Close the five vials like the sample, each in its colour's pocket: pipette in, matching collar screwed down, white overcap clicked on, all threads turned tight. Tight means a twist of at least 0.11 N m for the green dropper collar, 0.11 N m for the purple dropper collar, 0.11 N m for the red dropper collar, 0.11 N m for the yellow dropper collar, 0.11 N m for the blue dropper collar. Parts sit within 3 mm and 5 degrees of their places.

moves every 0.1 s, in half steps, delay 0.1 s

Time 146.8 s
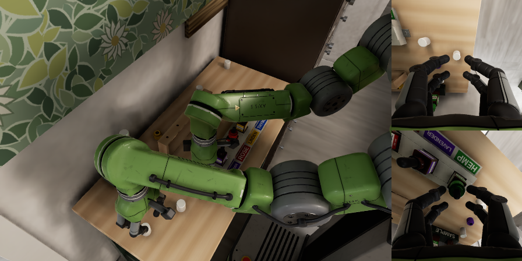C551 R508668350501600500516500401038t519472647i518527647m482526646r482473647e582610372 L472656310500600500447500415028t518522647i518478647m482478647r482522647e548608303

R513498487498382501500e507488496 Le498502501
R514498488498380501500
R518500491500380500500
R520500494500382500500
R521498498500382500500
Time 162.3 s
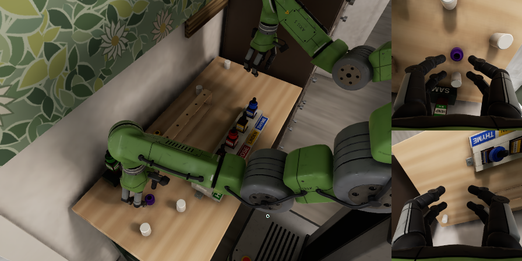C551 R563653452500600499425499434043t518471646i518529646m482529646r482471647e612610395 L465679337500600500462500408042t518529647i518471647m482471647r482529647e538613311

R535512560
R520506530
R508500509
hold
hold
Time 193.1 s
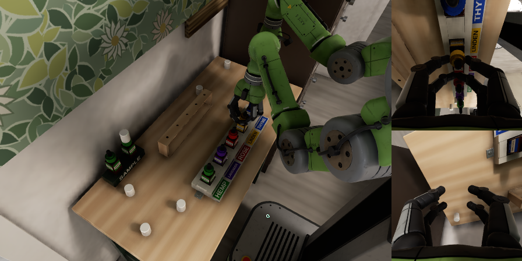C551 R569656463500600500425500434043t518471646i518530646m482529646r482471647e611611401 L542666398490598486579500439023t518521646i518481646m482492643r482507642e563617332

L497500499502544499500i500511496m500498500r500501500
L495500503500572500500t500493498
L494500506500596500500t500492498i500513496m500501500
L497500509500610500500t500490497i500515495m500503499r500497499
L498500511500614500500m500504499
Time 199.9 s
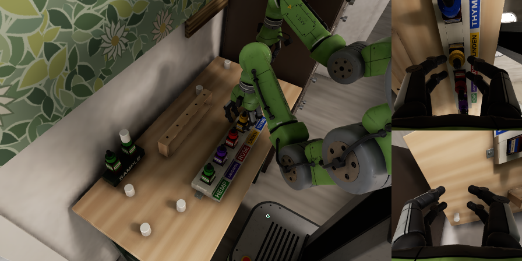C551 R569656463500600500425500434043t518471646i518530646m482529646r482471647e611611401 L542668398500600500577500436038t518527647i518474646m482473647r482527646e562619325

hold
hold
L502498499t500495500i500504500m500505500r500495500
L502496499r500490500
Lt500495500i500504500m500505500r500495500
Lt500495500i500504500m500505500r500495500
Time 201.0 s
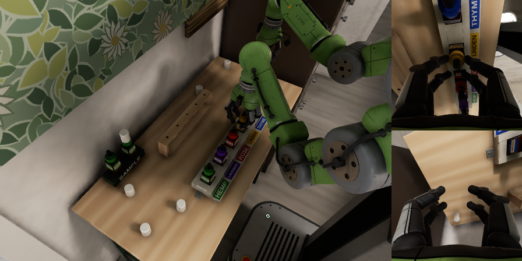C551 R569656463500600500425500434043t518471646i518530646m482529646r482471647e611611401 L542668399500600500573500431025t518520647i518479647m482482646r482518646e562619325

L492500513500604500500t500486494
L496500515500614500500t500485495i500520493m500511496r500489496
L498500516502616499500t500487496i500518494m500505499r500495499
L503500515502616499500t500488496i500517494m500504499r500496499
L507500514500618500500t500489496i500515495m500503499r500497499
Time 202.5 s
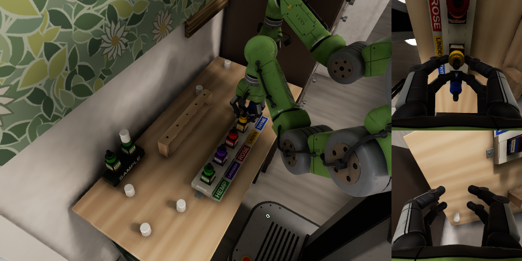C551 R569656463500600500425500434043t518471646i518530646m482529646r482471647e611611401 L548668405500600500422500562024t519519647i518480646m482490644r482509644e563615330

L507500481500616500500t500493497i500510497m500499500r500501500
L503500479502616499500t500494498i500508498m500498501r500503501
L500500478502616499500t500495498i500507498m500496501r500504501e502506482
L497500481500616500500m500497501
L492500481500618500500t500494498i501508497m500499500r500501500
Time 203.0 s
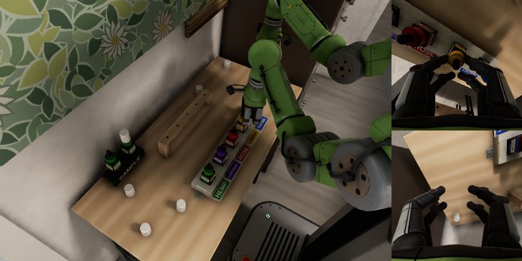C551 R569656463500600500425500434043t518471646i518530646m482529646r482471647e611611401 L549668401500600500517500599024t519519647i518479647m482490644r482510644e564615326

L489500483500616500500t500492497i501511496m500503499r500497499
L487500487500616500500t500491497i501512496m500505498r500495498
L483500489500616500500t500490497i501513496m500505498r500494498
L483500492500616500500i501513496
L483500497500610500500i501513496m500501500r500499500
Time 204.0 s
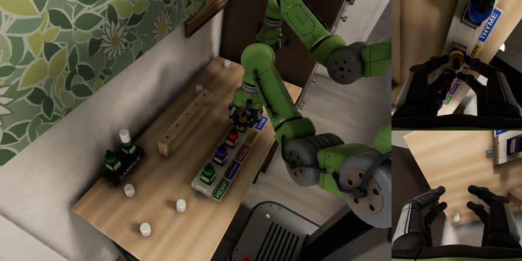C551 R569656463500600500425500434043t518471646i518530646m482529646r482471647e611611401 L544669397500600500598500480024t519519647i518480646m482492643r482508643e563612323

Lt500498499i500502499m500501500r500499500
L501498497t501500500i500500499
Lt500501500i500499500m500500499r500500499
Lt500502500i500498500m500498500r500502500
L501500497t500503500i500498500m500497500r500503500
L501500497500496500500t500506500i500494500m500491501r500509501
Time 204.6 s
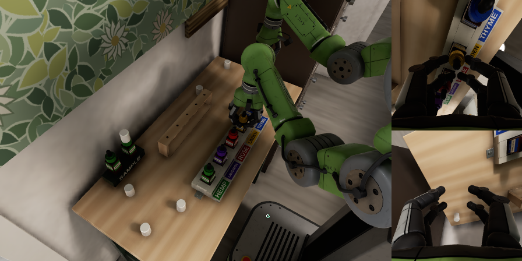C551 R569656463500600500425500434043t518471646i518530646m482529646r482471647e611611401 L544669397500600500598500480028t519522647i518478647m482490643r482510643e563612323

L505500497500476500500t500506500i500494500m500487502r500514502
L509500499500450500500i500497500m500487502r500513502
L513500498500420500500t500501499m500490502r500510502
L516498502501398502500
L517498503501388502500m500497501r500503501
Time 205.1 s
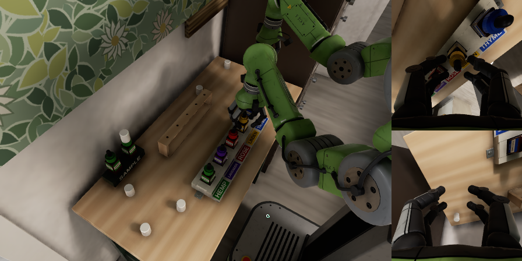C551 R569656463500600500425500434043t518471646i518530646m482529646r482471647e611611401 L546669397500600499597500525039t519527647i518473647m482476646r482524646e563613323

L516498509500386500500r500502501
L512500511500386500500
L509498513500386500500m500499500
L506498513500386500500
L503498515501384502500
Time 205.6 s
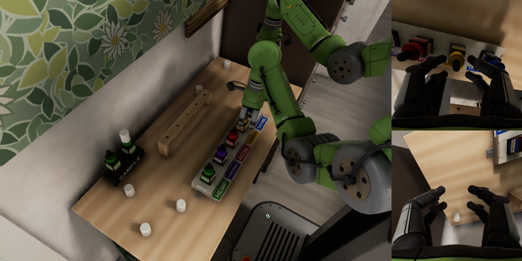C551 R569656463500600500425500434043t518471646i518530646m482529646r482471647e611611401 L549669401500600499527501596038t519527646i518473647m482474646r482527647e564615325

L500500514501386502500
L496498515500386500500
L492498513500384500500
L489498509500384500500
L487500506501386502500
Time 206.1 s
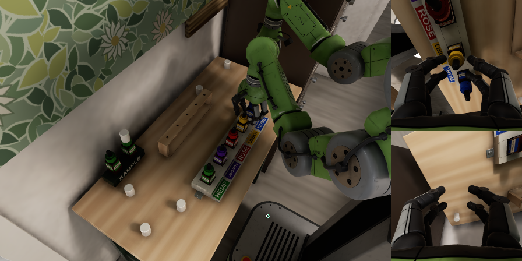C551 R569656463500600500425500434043t518471646i518530646m482529646r482471647e611611401 L548669405500600499429500570038t519527646i518473647m482473646r482527647e563615330

L484498506501390502500
L486498500500404500500
L489498498502426499500
L493500497500458500500
L499500498
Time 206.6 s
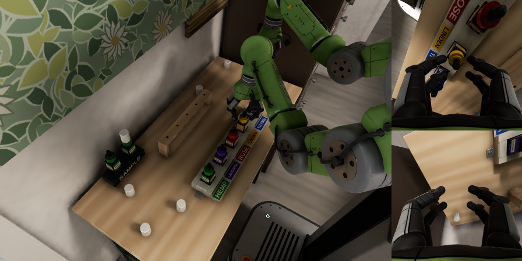C551 R569656463500600500425500434043t518471646i518530646m482529646r482471647e611611401 L544669406500600500400500494038t519527646i518473647m482473646r482527647e562616332

hold
hold
L502496496t500498500i500503500m500502500r500497500
L502496496t500493500i500508500m500508500r500491500
Lt500489500i500512500m500511500r500488500
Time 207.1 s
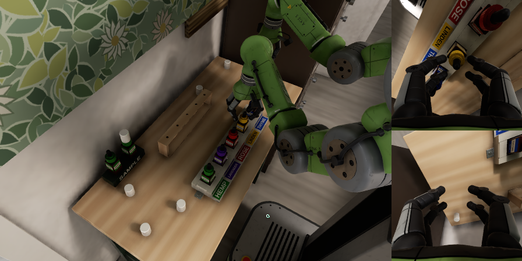C551 R569656463500600500425500434043t518471646i518530646m482529646r482471647e611611401 L545669406500600499400500491036t519526646i518474647m482474646r482526647e562616332

Lt500489500i500511500m500511500r500493500
L502500499t500501500i500501500m500505500r500494500
L503502498500504500500t500499500i500503499m500501500r500498500
L505502497502524499500t500488496i500518493m500513495r500484494
L508500497502550499500t500477490i500531485m500527486r500472485
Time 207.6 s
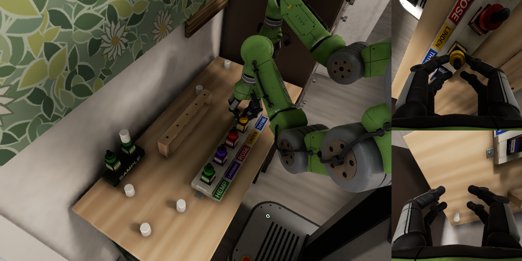C551 R569656463500600500425500434043t518471646i518530646m482529646r482471647e611611401 L545669406500600499400500494026t519521647i518480647m482484646r482515647e562616332

L513500494500582500500t499470485i500540477m500535478r500465477
L516500492501606502500t499472486i500539478m500525484r500476484
L517500489500616500500i500538479m500523486r500477486
L514498486500618500500t500474488i500538480m500523487
L512498482502618499500
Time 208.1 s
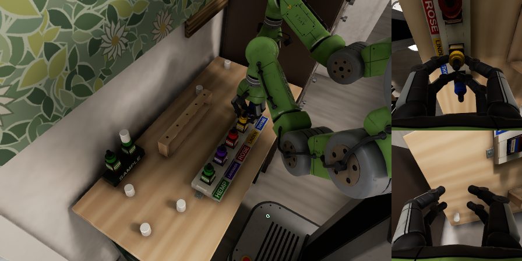C551 R569656463500600500425500434043t518471646i518530646m482529646r482471647e611611401 L548669405500600499431500572022t518518646i518481646m482494642r482504642e563615330

L508500480502618499500
L503500479500620500500m500522487r500478487
L499500481500614500500i500537481
L499500484500592500500t500475488r500479487
L497498488500566500500i500536482m500521488r500479488
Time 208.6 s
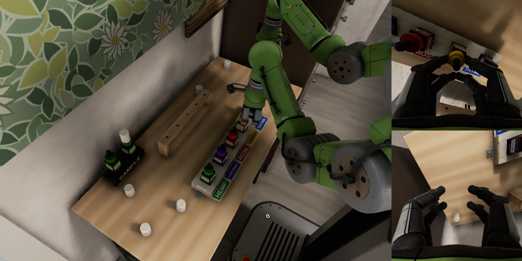C551 R569656463500600500425500434043t518471646i518530646m482529646r482471647e611611401 L549669401500600500528500596022t519518646i518481646m482494642r482504642e564615326

L497498492500536500500
hold
hold
L501500494500516500500
L500500493500532500500t499476489i500535482m500520488r500480488
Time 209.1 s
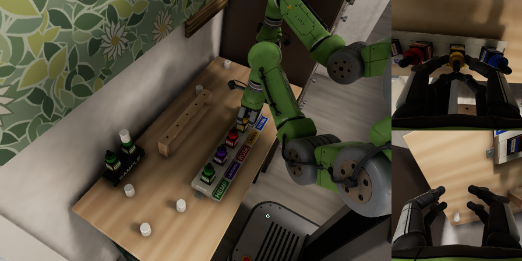C551 R569656463500600500425500434043t518471646i518530646m482529646r482471647e611611401 L549669400500600500549500587022t519518646i518481647m482494642r482504642e564615324

L500498493500526500500
hold
hold
hold
L499500496502518499500
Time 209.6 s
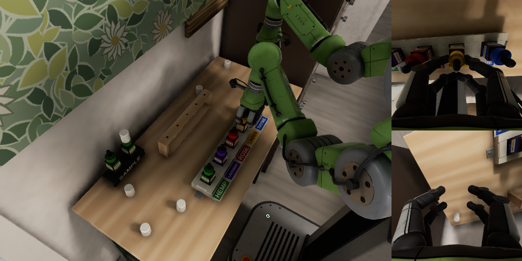C551 R569656463500600500425500434043t518471646i518530646m482529646r482471647e611611401 L549669399500600499561501579022t520518646i518481647m482494642r482504642e564614324

L498500494502532499500
L498498494500524500500
hold
hold
R486508514501498502500 L499500498t499482493i500527489m500515492r500485492
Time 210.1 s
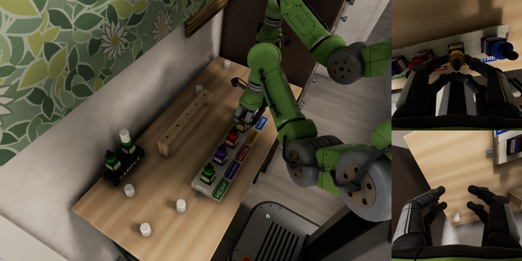C551 R569656463500600500425500434043t518471646i518530646m482529646r482471647e611611401 L548669398500600500572500570022t520518646i518481647m482494642r482504642e564614323

R468518536502496503500 Lt500494498i500510497m500505498r500495498
R450530558505496504500 Lt500501500i500499500m500499500r500501500
R435540575506494506500 Lt500501500i500499500m500499500r500501500
R426544583507492507500 Lt499501500i500498500m500499500r500502500
R424544584507492507500 L501494497t500502500i500498500m500498500r500502500
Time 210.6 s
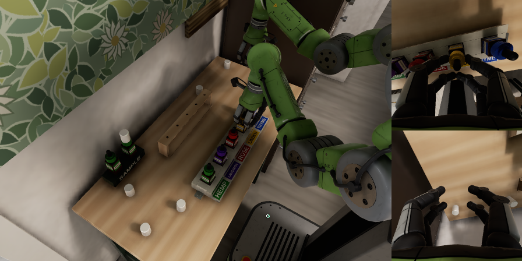C551 R557664477497600502428500431043t518471646i518530646m482529646r482471647e603611411 L548669399500600500572500569026t520521647i518479647m482492643r482506643e564614324

R427542582507492507500 L502472496t499506500i500495500m500492501r500508501
R431540577508494509500 L499444491t499511500i500491500m500484503r500518503
R444532564508494509500 L484416477t499508500i500494500m500483503r500518503
R457522548 L466400460t499503500m500487502r500515502e492474491
R476510526505498504500e477466530 L446412437m500492501r500508501e491466472
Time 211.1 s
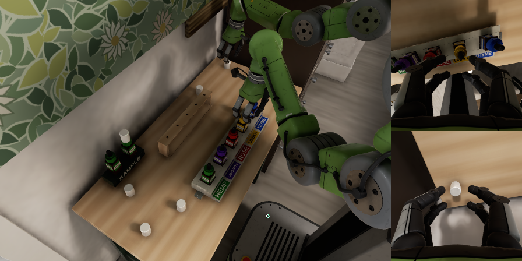C551 R539675498492600506432499426043t518471646i518530646m482529646r482471647e589601430 L546656396500600500572500569043t519531647i518471647m482477646r482522646e564612323

L431436418
L425462408498498501500t500499500r500502501
R501498497 L425482408498490501500
L430494420497456499500r500501500
L435504428497422499500
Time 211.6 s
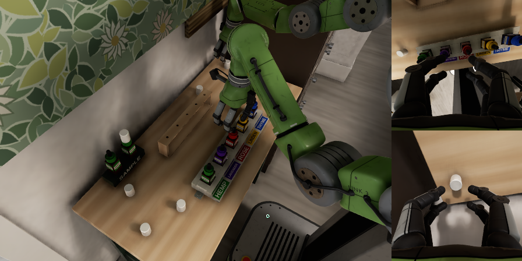C551 R537676500491599508433499426043t518471646i518530646m482529646r482471647e587596434 L527643375500600501567499574042t519529647i518471647m482472646r482528647e563605311

L438510428498400501500
R501498497 L438512428498390501500
L437516427498388501500
L437518424498388501500
L437518424498388501500
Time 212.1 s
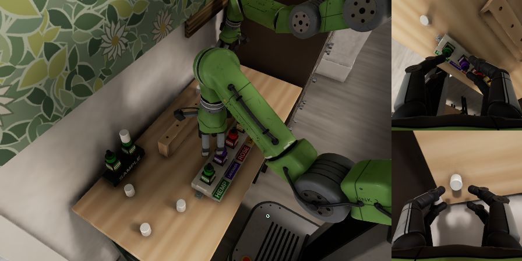C551 R537676500491599508433499426043t518471646i518530646m482529646r482471647e587596434 L511646357501600501480499598042t519529647i518471647m482472646r482529646e563609306

L436518425498386501500
L437518427498388501500
L437518427497388499500
L437518427497388499500
L440516427498390501500
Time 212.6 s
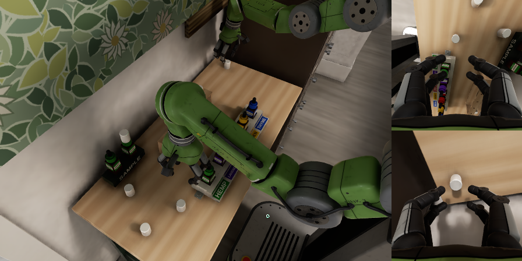C551 R537676500491599508433499426043t518471646i518530646m482529646r482471647e587596434 L494651337501600500405501532042t519529647i518471647m482472646r482529646e559615305

L441516429498392501500
L444516434498400501500
L457510450498422501500
L472506466498448501500
L488502482498474501500
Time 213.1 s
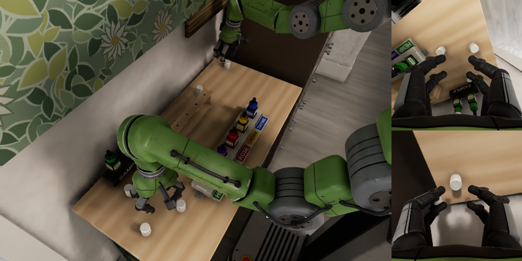C551 R537676500491599508433500426043t518471646i518530646m482529646r482471647e587596434 L479655321501600501414501449042t519529647i518471647m482472646r482529646e551619305

hold
hold
hold
hold
hold
R501496497
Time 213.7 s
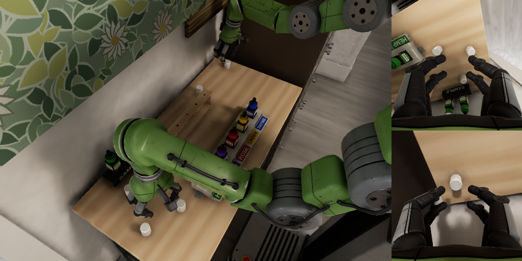C551 R537676500491599508433500426043t518471646i518530646m482529646r482471647e587596434 L478656320500600500418500443042t519529647i518471647m482472646r482529646e549619305

hold
hold
hold
R503514498
R503528498
R502534499
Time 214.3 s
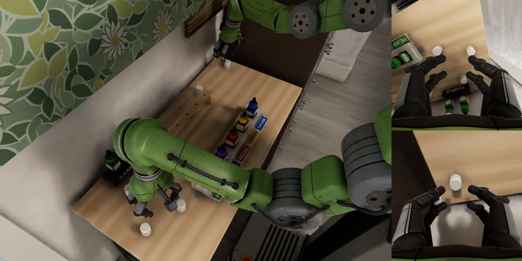C551 R537677500491599508433500426043t518471646i518530646m482529646r482471647e587596434 L478656320500600500418500443042t519529647i518471647m482472646r482529646e550619305

R502532499
R501518497
R502504496
hold
hold
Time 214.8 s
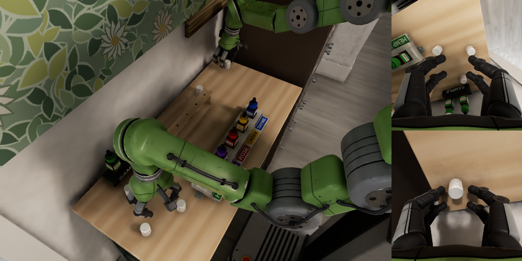C551 R537683500491599508433500426043t518471646i518530646m482529646r482471647e585594436 L478656320500600500418500443042t519529647i518471647m482472646r482529646e550619305

Rt500502500i500498500m500498500r500503500
Rt500508500i500492500m500492500r500508500
Rt500511500i500488500m500489500r500511500
Rt500502499i500496499m500497499r500504499
Rt500507498i500489497m500489497r500512497
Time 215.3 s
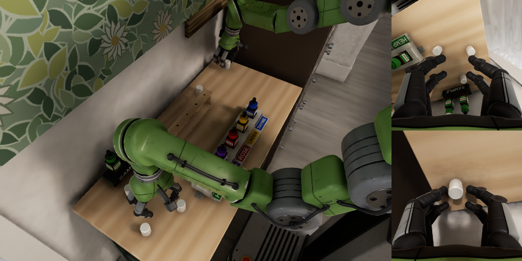C551 R537683500491599508433500426030t518478647i518524646m482523646r482477647e585594436 L478656320500600500418500443042t519529647i518471647m482472646r482529646e549619305

Rt500503500i500497500m500497500r500503500
Rt500504499i500495499m500495499r500505499
Rt500509497i500487496m500490497r500510496
Rt500514494i500478491m500482492r500519492
Rr500516493
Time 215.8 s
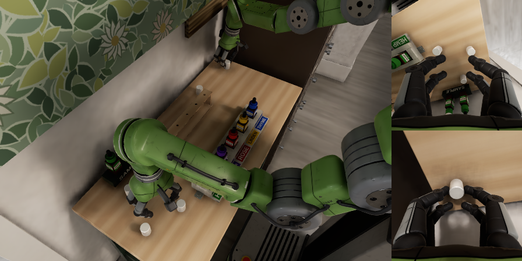C551 R537683500491599508433500426022t518481646i518519646m482515644r482486645e585594436 L478656320500600500418500443042t519529647i518471647m482472646r482529646e550619305

R501494497t500516494i500478491m500488495r500511495
R503476493m500492497r500508497
R505454482t500515495i500479492
R513438451t500514495i500480492m500493498r500507498
R518430418t500513496i500481493m500495498r500505498
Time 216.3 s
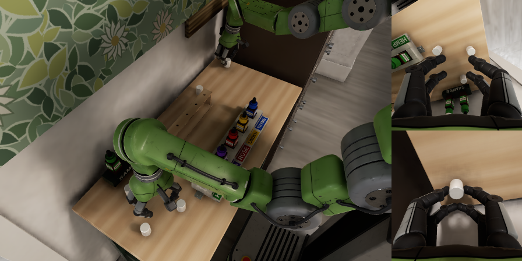C551 R537679499491599508433500426021t518482646i518518646m482506642r482495641e587598432 L478656320500600500418500443042t519529647i518471647m482472646r482529646e550619305

R522436396t500511496i500483494m500496499r500503499
R522446389t500510496i500486495m500498499r500501499
R523456386t500509497i500488496m500501500r500499500
R523462386t500507498i500489497m500502501r500498501
R523466384i500490497m500502501r500498501
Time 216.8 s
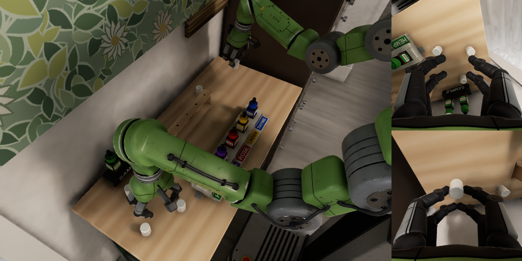C551 R542663473490599509432500426021t518481646i518518646m482507642r482493642e599611410 L479656320500600500418500443042t519529647i518471647m482472646r482529646e549619305

R523468384t500507498m500502501r500498501
R525470382t500507498i500491497r500498501
R525472382t500506498m500502501r500498501
R525474382i500492498m500502501r500498501
R524478388t500505498i500493498m500503501r500498501
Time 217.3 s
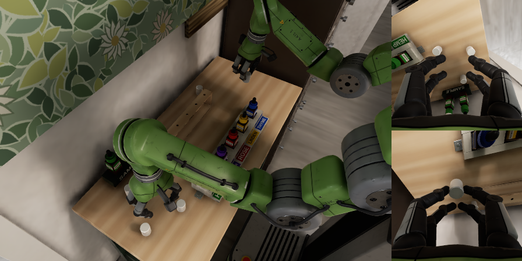C551 R548655442490599509432500426022t518481647i518519646m482510643r482491644e612615391 L478656320500600500418500443042t519529647i518471647m482472646r482529646e549619305

R520490407
R513500433i500493498r500498500
R507506464i500492497r500499500
R504504488t500507498i500490497m500498499r500502499
Rt500508497i500489496m500496498r500504498
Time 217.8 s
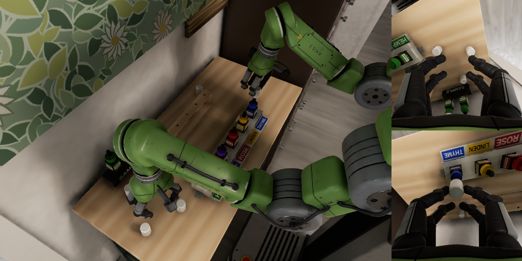C551 R552652421491599508433500426022t518481646i518519646m482512644r482489644e623616383 L478656320500600500418500443042t519529647i518471647m482472646r482529646e549619305

Rt500509497i500488496m500495498r500505498
Rm500497499r500503499
hold
Rt500508497i500489496
Rt500507498m500501501r500499501
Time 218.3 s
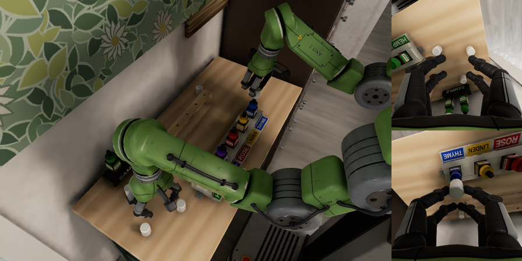C551 R552653421491599508433500426021t518481646i518519646m482508643r482493643e623616383 L478656320500600500418500443042t519529647i518471647m482472646r482529646e549619305

R501500502i500490497r500498501
R501502502t500506498m500502501
Ri500491497r500498500
Rt500506498i500492497m500502500r500498500
Ri500493498m500502501r500498501
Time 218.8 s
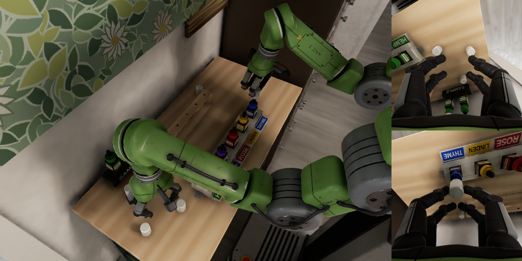C551 R552653422491599508433500426022t518481646i518519646m482510644r482491643e623616383 L478656320500600500418500443042t519529647i518471647m482472646r482529646e549619305

Ri500492497m500501500
R503506501t500507498i500490497m500499500r500501500
R503520501503500501500
R503532501504500502500
R502536499i500491497
R502528499t500506498m500501500r500499500
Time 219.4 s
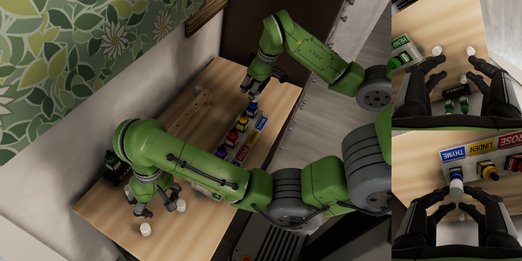C551 R552658422490599509433500426022t518481647i518519646m482510644r482491644e624617382 L478656320500600500418500443042t519529647i518471647m482472646r482529646e549619305

R504514499i500492497m500502500
Rt500505498i500493498r500498500
hold
R502500499t500506498i500491497m500499500r500501500
Rt500503499i500495499m500499500r500501500
R502502499t500500501i500499500
Rt500499500i500501500m500501500r500499500
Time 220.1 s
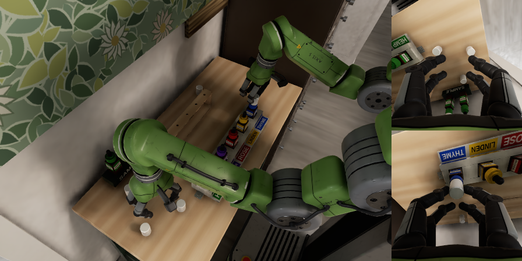C551 R552661422490599510433500426023t518480647i518519646m482511644r482490644e625618382 L478656320500600500418500443042t519529647i518471647m482472646r482529646e549619305

R503500501t500498500i500502500m500503500r500497500
Rt500498499i500503500m500504500r500496500
Rt500497500i500503500m500504500r500496500
R502488499t500496500i500504500m500508502r500491502
R502468499t500497500m500509502r500490502
R497462495496498498500m500508502r500491502
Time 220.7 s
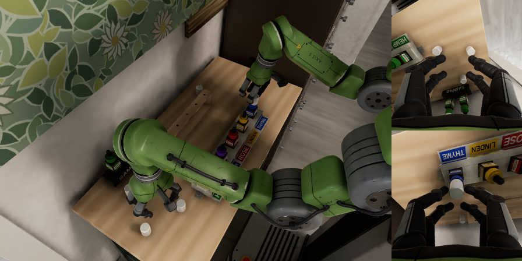C551 R552660422490599510433500426030t518477647i518523646m482516644r482485644e625618382 L478656320500600500418500443042t519529647i518471647m482472646r482529646e549619305

R491470489492498491500m500506501r500494501
R483482485488500486500
R482490483488500486500m500502501r500498501
R486494486491500489500
R491500489
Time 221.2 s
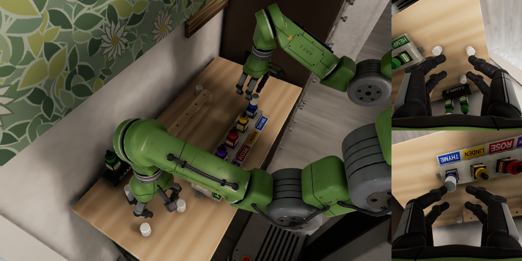C551 R549654419498600502433500426034t518475646i518525646m482524646r482476646e617615386 L478656320500600500418500443042t519529647i518471647m482472646r482529646e549619305

R497510492
R502522496
R503528501
R504532502
R504536499
